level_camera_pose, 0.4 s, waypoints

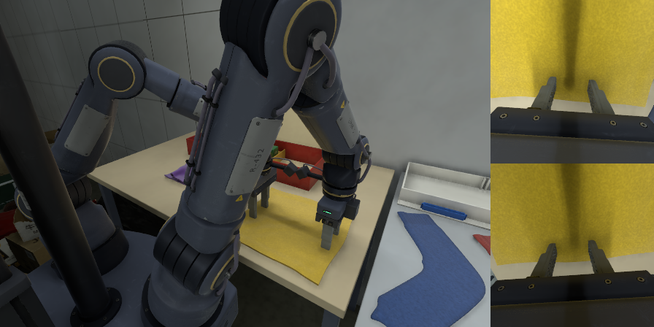R 191 414 448, 0 100 1, 60 -1 80, 48. L 28 414 566, 0 100 0, -59 0 -80, 48. Base. Camera 433, -1 44 90, 100 3 0
R548604362500600501560499580048 L507604391500600500441500420048 B500500500

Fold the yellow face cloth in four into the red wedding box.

R548605362
